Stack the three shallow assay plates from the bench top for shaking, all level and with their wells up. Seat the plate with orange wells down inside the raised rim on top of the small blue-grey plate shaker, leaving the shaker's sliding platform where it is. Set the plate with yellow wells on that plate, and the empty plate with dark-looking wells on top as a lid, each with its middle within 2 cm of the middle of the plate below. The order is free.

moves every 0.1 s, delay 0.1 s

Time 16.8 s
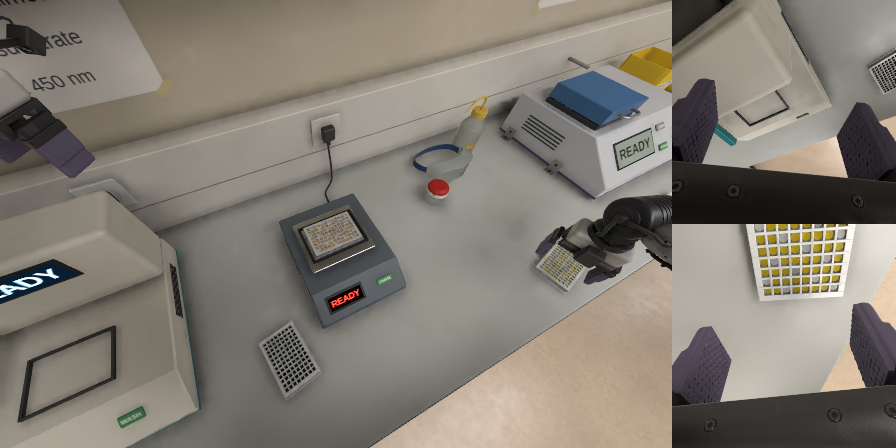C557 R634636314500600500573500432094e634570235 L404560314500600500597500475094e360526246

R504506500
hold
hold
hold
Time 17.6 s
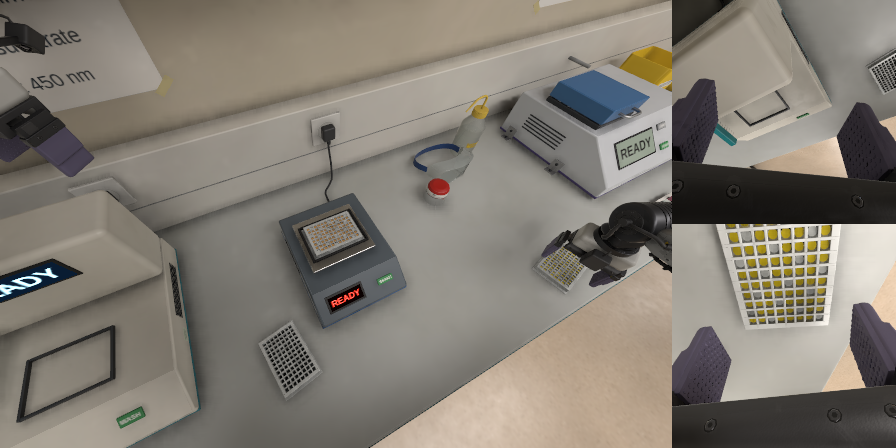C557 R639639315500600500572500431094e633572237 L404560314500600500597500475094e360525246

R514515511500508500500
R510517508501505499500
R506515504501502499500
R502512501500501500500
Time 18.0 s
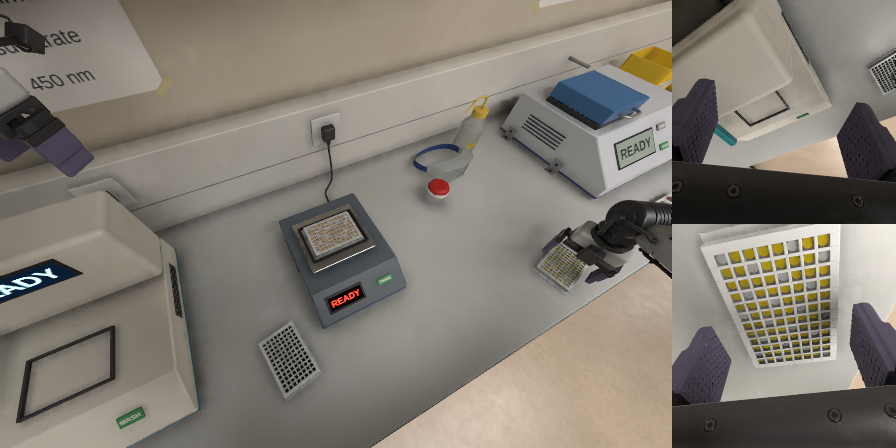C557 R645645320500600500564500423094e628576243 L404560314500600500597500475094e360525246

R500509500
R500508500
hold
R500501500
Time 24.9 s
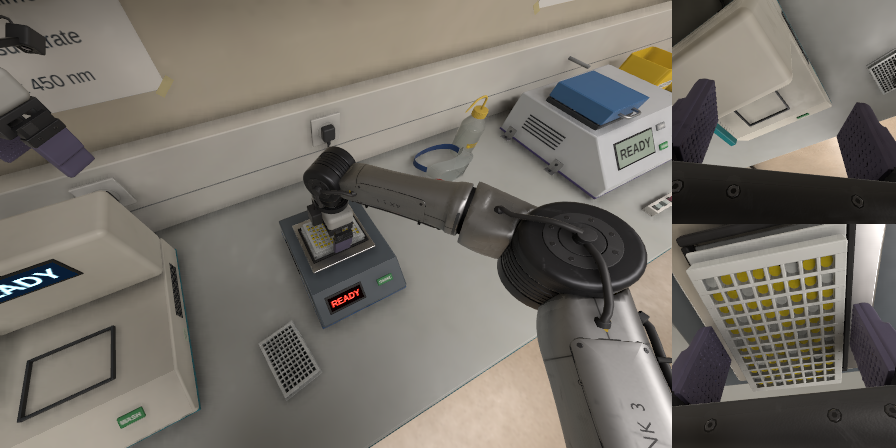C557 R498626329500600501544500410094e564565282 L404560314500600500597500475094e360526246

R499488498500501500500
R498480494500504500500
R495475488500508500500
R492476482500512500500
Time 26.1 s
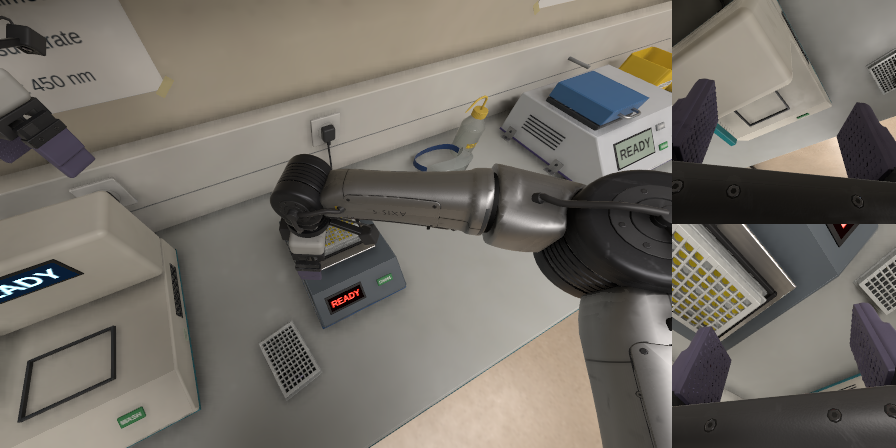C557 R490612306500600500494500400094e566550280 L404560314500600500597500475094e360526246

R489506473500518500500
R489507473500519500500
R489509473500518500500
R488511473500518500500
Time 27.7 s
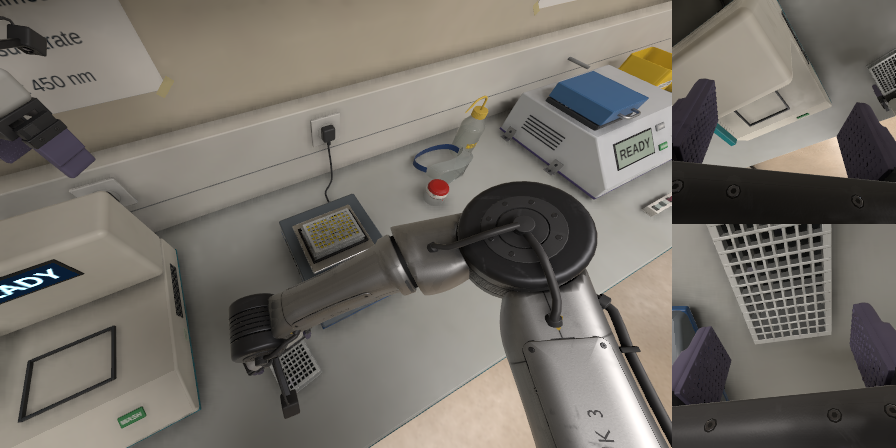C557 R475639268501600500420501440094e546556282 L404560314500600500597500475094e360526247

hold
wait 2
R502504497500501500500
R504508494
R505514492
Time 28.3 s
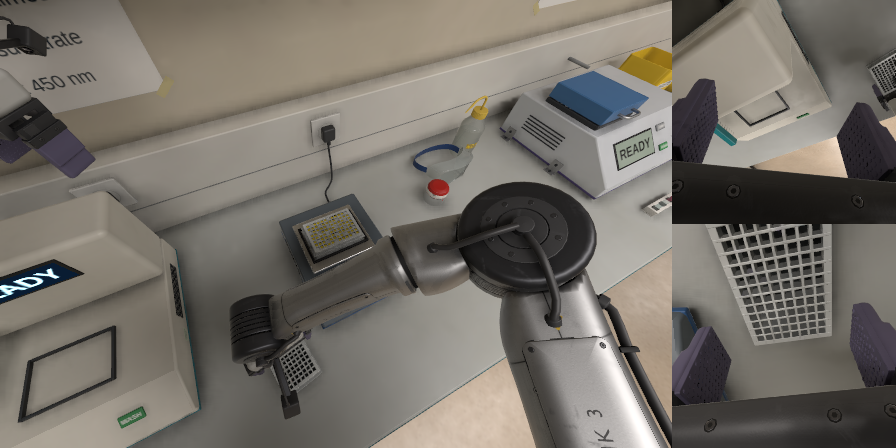C557 R475640268500600500420500441094e546557282 L404560314500600500597500475094e360526246

R505519493
R503519495
R501515498
R500511500
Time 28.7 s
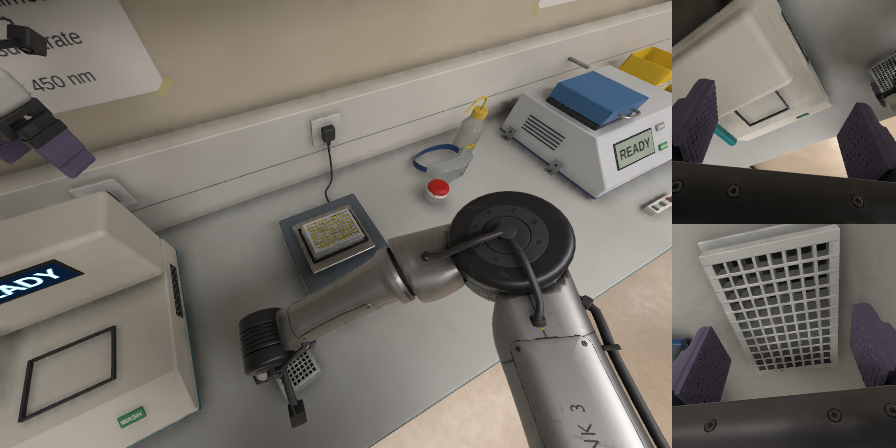C557 R477646265500600500419500441094e546561283 L404560314500600500597500475094e360526247

R500508501
hold
R500501500
R500500500500500500460
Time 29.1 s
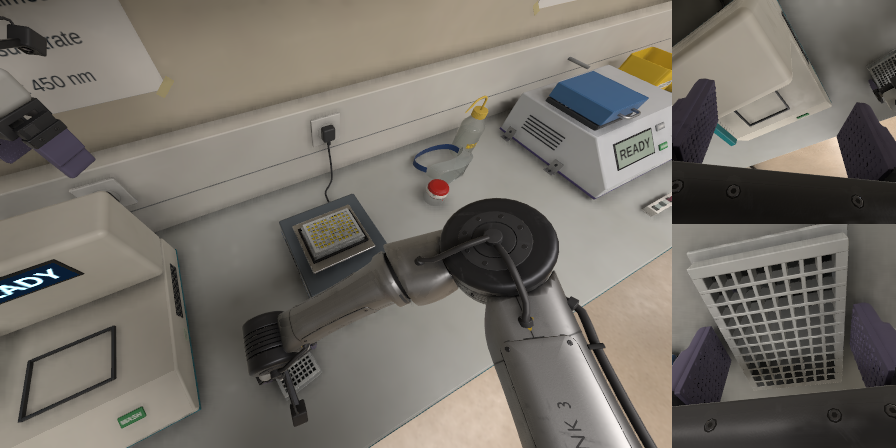C557 R477651265500600500419500441094e545564283 L404560314500600500597500475094e360526246

R500500500500500500460
R500500500500500500460
hold
R500500500500500500460
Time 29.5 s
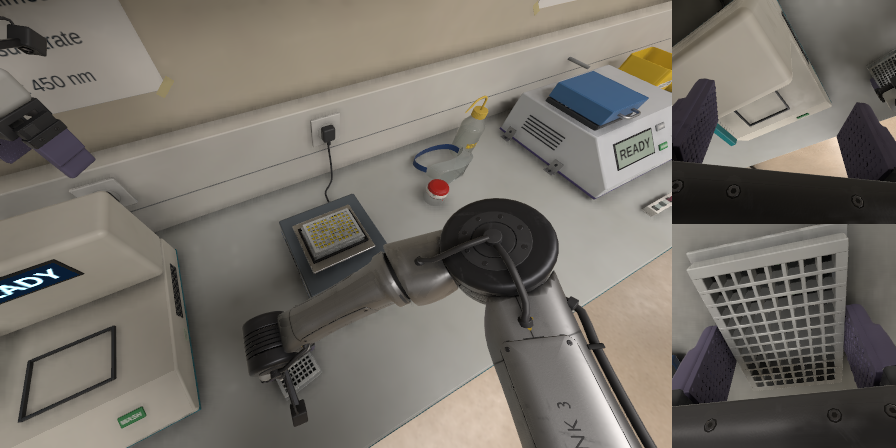C557 R477651265500600500419500441082e545564283 L404560314500600500597500475094e360526246

R500500500500500500490
R500500500500500500490
R500500500500500500490
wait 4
R500494500
R500487500
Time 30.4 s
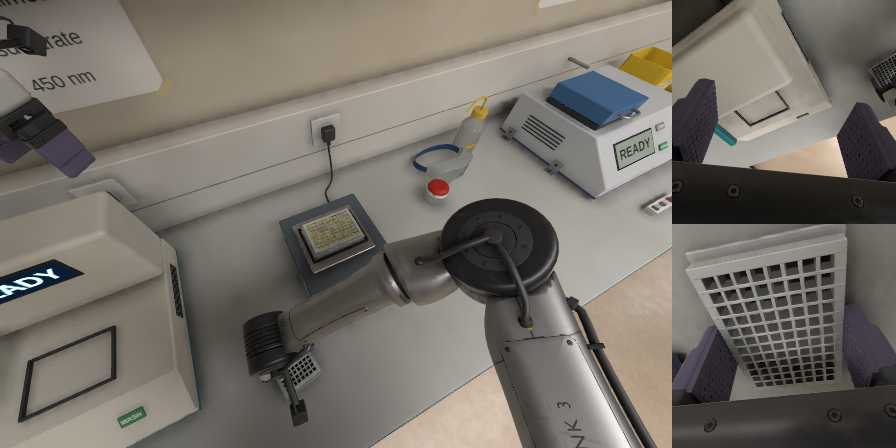C557 R477650265500600500419500441081e545564283 L404560314500600500597500475094e360526246

R501475501e504480498
R501464503500499500500
R502456506500497500500
R503452509499495500500
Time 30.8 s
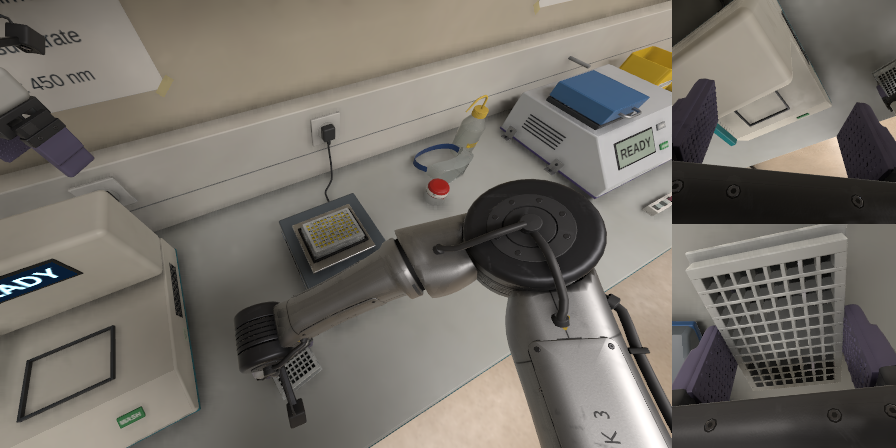C557 R477640266500600500420500440081e548555282 L404560314500600500597500475094e360526246

R505451514499494500500
R507452518500492500500
R508454523500490500500
R510458528500487500500
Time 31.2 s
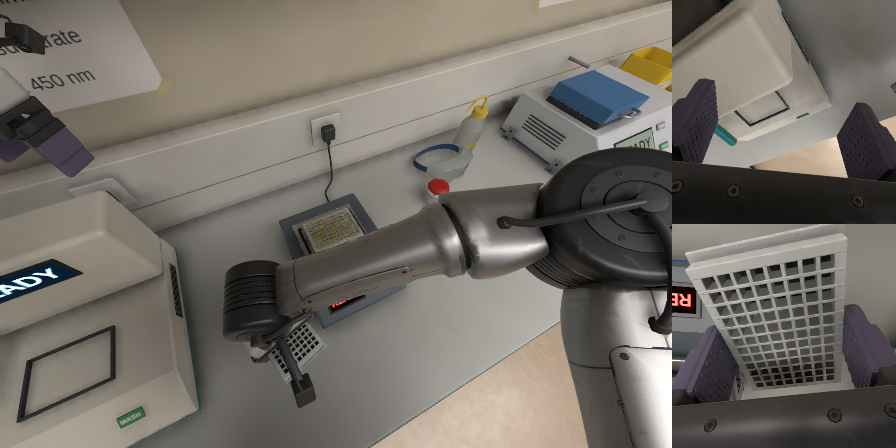C557 R479619272500600500426500433081e556544280 L404560314500600500597500475094e360526246

R512464533500485500500
R513470537500484500500
R513478539500483500500
R514486539500482500500
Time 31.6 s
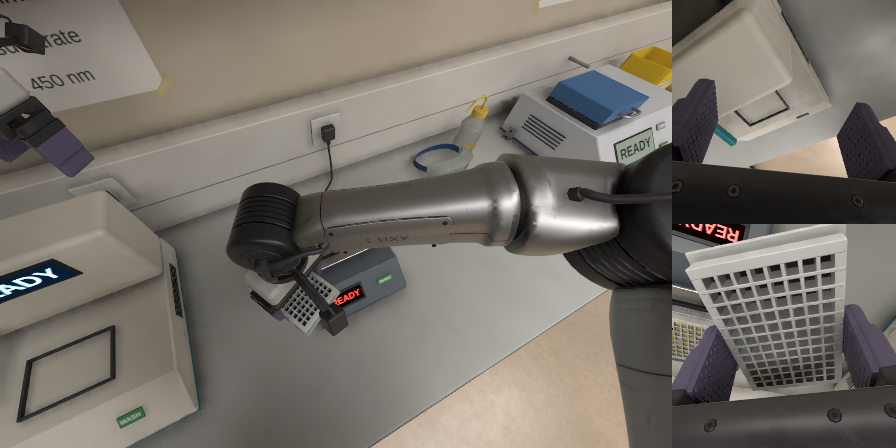C557 R485601288500600499445499417081e564540278 L404560314500600500597500475094e360526246

R514494539501482500500
R514501538501482500500
R513510537501482500500
R512518535500484500500e500515504
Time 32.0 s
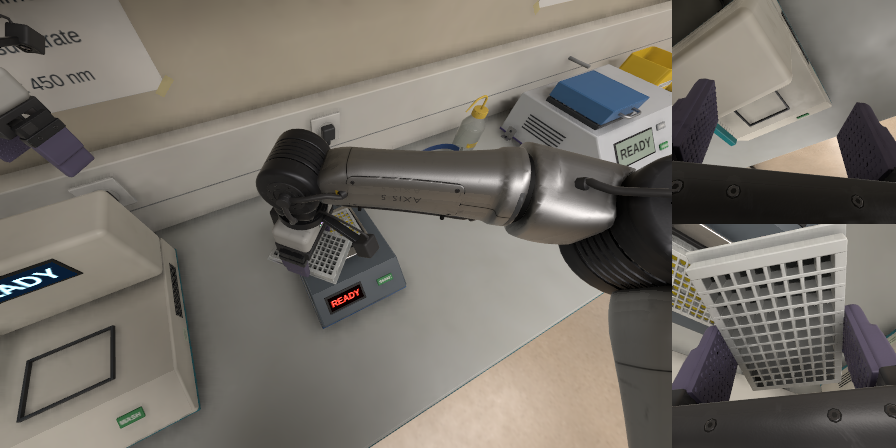C557 R490599303500600500466500406081e567544278 L404560314500600500597500475094e360526246

R510525528500488500500
R507529519501491500500
R503525509501495500500
R501517503
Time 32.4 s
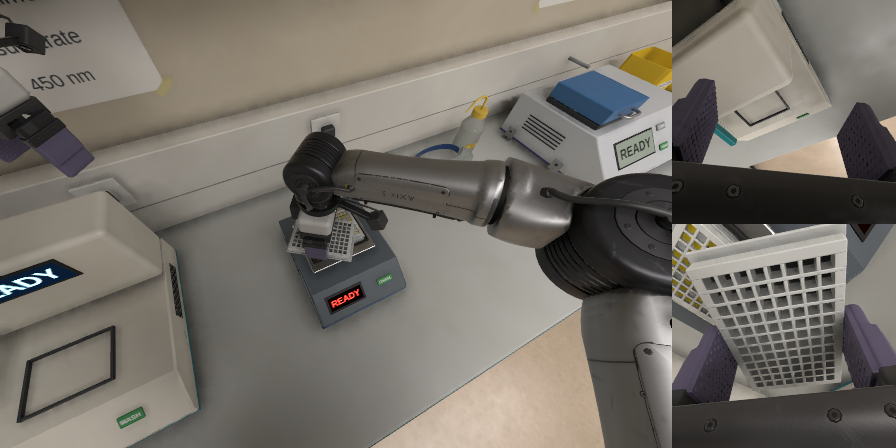C557 R494609315500600500485500401081e567551280 L404560314500600500597500475094e360526246

hold
R500502500
hold
hold
R500500502500498500500
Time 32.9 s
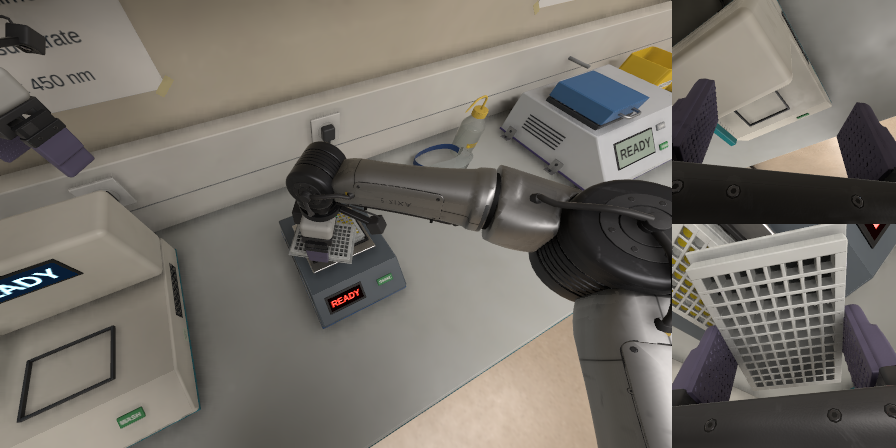C557 R494613316500600500486500401081e567554281 L404560314500600500597500475094e360526246

R501500504500495500500
R502500506500492500500
R503500509500488500500
R504500512500485499500
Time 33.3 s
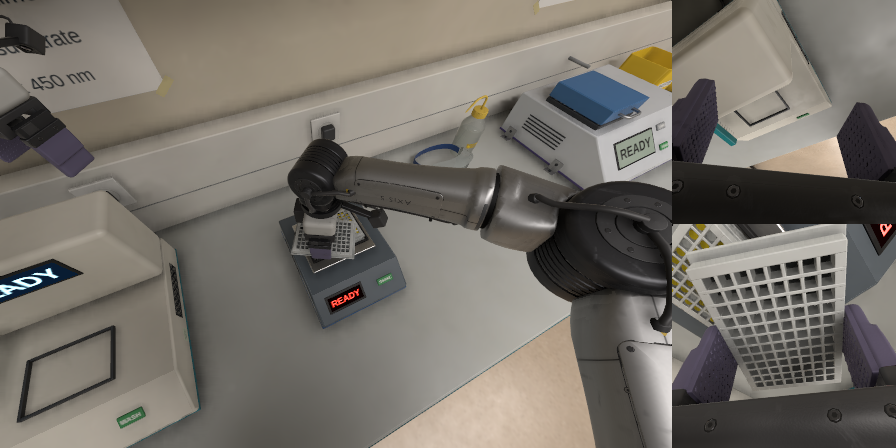C557 R495613317500600500493500400081e567555281 L404560314500600500597500475094e360526246

R504500513500484499500
R504501512500484500500
R504502512501485500500
R504502512501486500500
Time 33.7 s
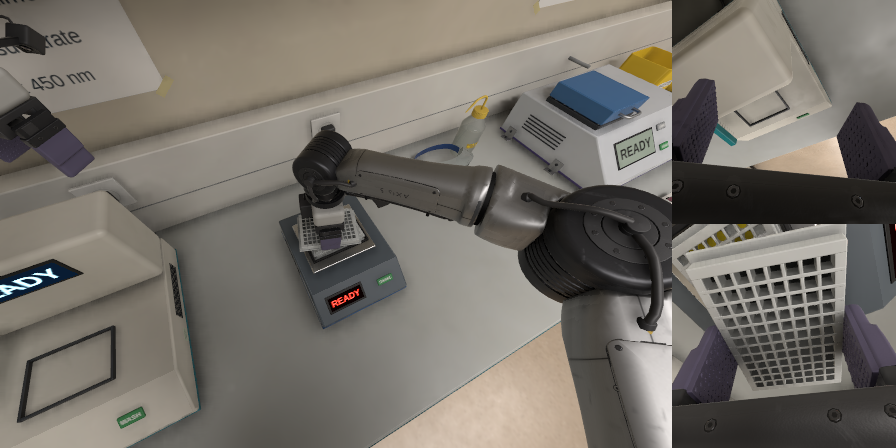C557 R497614323500600500520500402081e566557281 L404560314500600500597500475094e360526246

R503503511500487500500
R503505510500488500500
R503508508500490500500
R502512505500493500500
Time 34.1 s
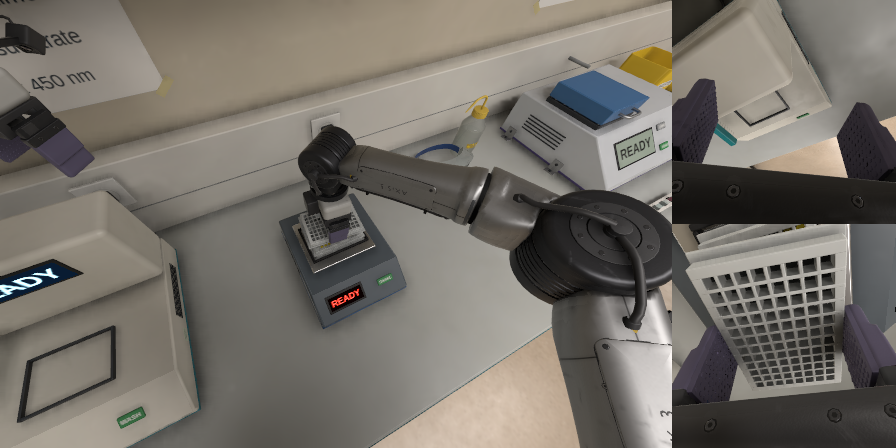C557 R498616328500600500538500408081e565559282 L404560314500600500597500475094e360526246

R501514503500495500500
R500512502
R500509501
R500506500
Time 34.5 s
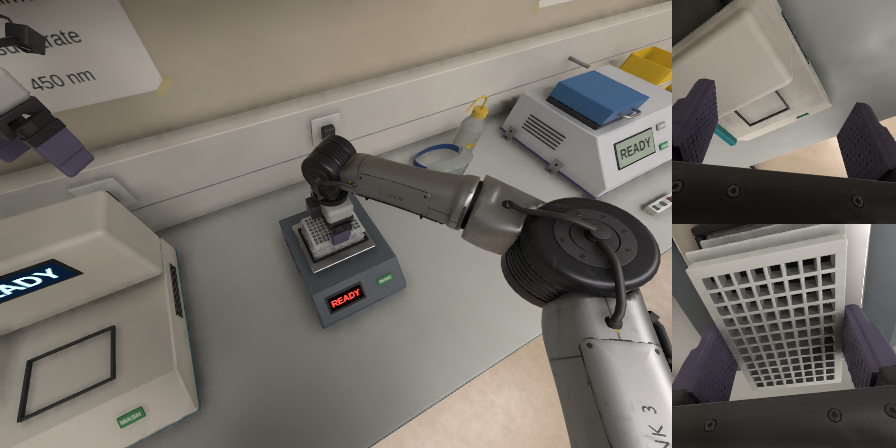C557 R498621329500600500544500410081e564562282 L404560314500600500597500475094e360526246

R500504500
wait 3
R500500500500500500513
hold
hold
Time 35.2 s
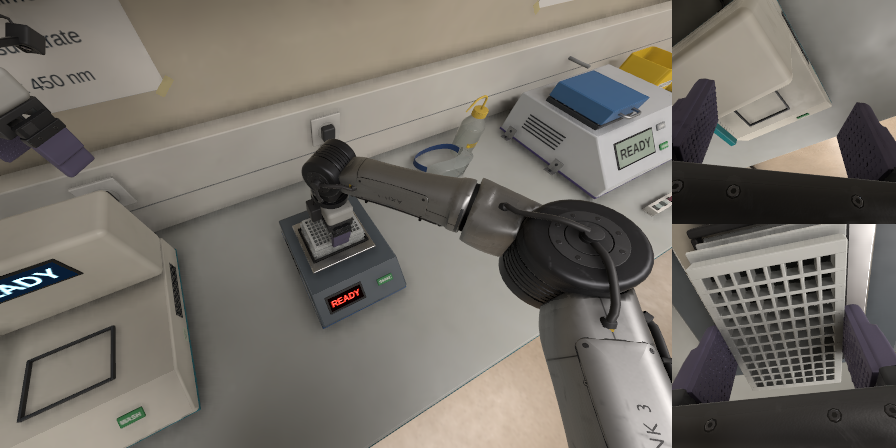C557 R498623329500600500544500410081e564564282 L404560314500600500597500475094e360526246

hold
hold
hold
R500497500
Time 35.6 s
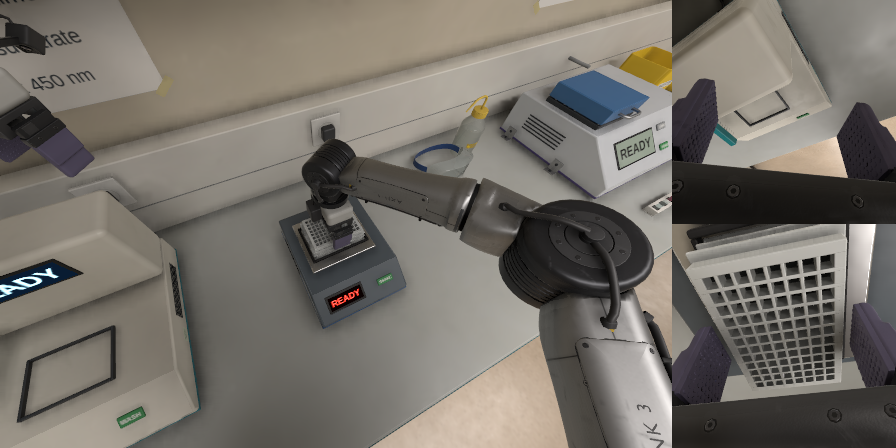C557 R498623329500600500544500410094e564564282 L404560314500600500597500475094e360526246

R500493500
R500485500
R499475499
R494466497
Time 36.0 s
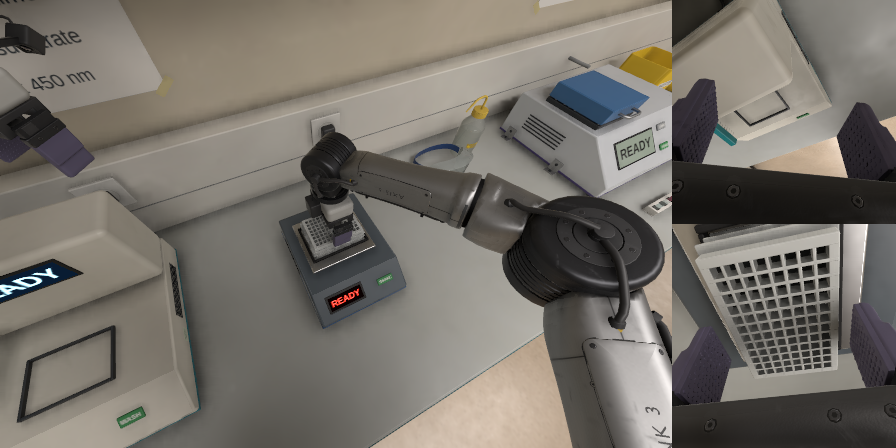C557 R498618329500600500544500410094e564562282 L404560314500600500597500475094e360526246

R489460495
R483460492
R477464490
R474474488
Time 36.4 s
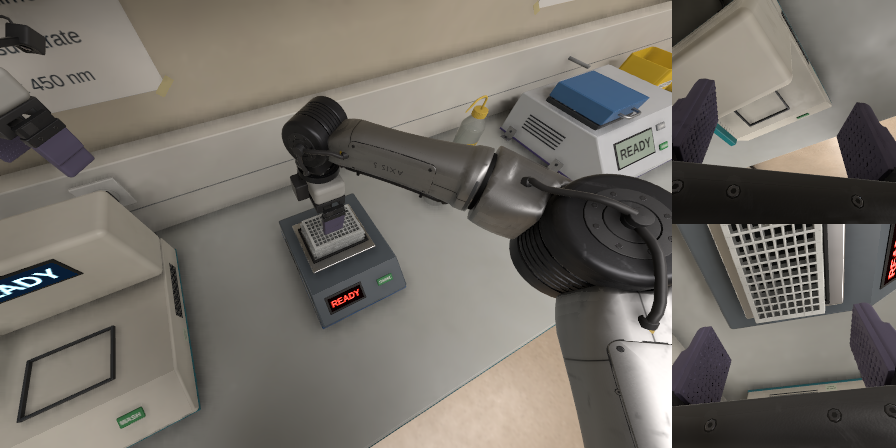C557 R493601326500600501544500410094e562553281 L404560314500600500597500475094e360526246

R472484487
R476492489
R484498492
R492501496
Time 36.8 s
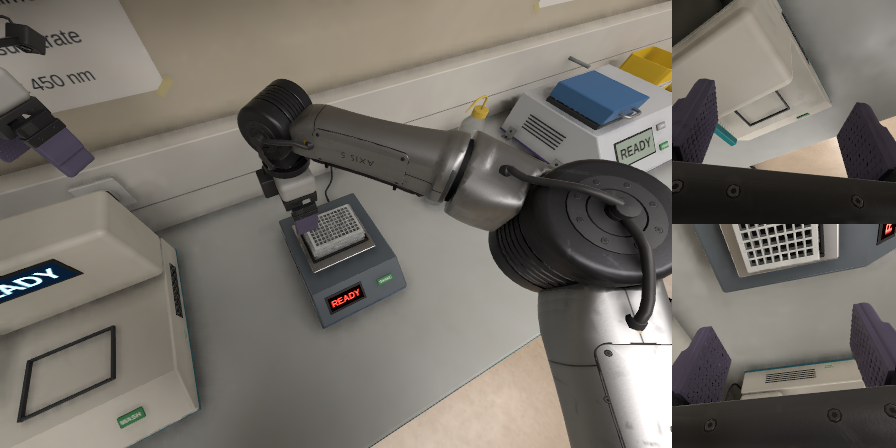C557 R482595321500600500544500410094e553548281 L404560314500600500597500475094e360526246

R497501498
hold
hold
hold
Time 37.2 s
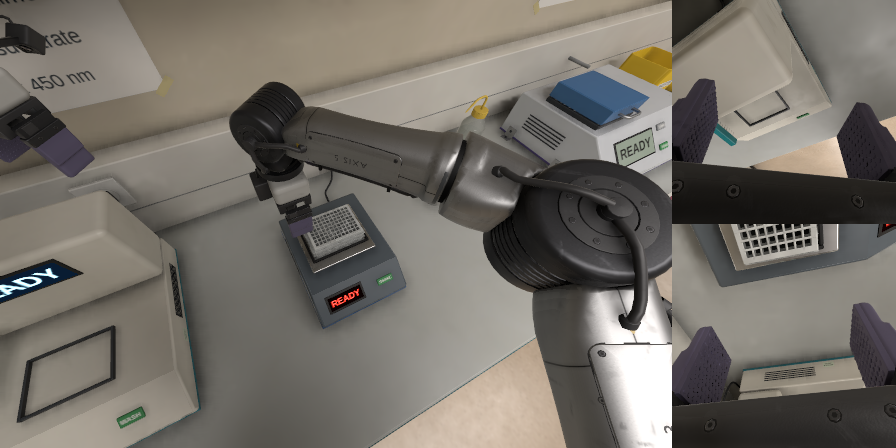C557 R480595320500600500544500410094e552548281 L404560314500600500597500475094e360526246

hold
hold
hold
hold
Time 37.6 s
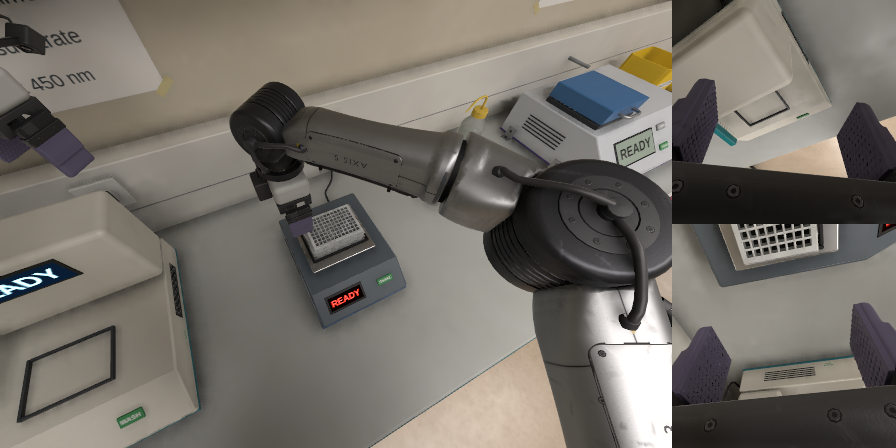C557 R481595320500600500544500410094e552548281 L404560314500600500597500475094e360526246

hold
hold
hold
hold
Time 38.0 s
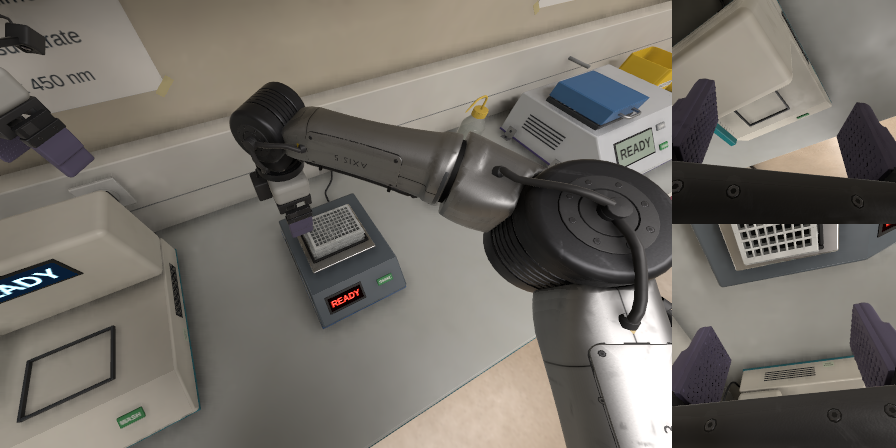C557 R481595320500600500544500410094e552548281 L404560314500600500597500475094e360526246

done
